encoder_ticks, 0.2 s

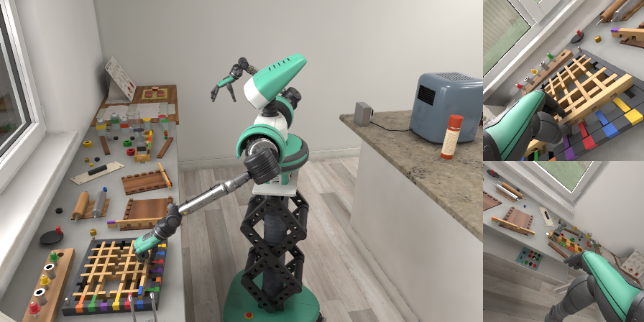R joints 108 106 -65 123 -77 88 -169, 319 -398 332, 1 1 -100, 98 17 1, 96, tips 15 -12 123, 21 106 124, 4 106 125, -13 107 122, -28 104 102. L joints 39 114 -69 100 102 -20 5, 356 615 59, 4 2 -100, -96 -27 -4, 0, tips 16 -37 124, 17 -58 126, 7 -45 62, -10 -43 56, -22 -41 51. Torso joints 342. Base. Camera -175 1567 962, 18 -88 -44, -98 -20 -1
3277,3255,1306,3452,1173,3054,123,96,15,-12,123,21,106,124,4,106,125,-13,107,122,-28,104,102,2497,3342,1262,3187,3203,1824,2101,0,16,-37,124,17,-58,126,7,-45,62,-10,-43,56,-22,-41,51,342,0,0,2048

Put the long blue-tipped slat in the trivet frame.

3278,3256,1306,3452,1173,3054,123,96,15,-12,123,21,106,124,4,106,125,-13,107,122,-28,104,102,2496,3339,1259,3184,3201,1829,2102,1,17,-46,121,18,-48,122,7,-45,62,-11,-43,56,-21,-41,51,342,0,0,2048
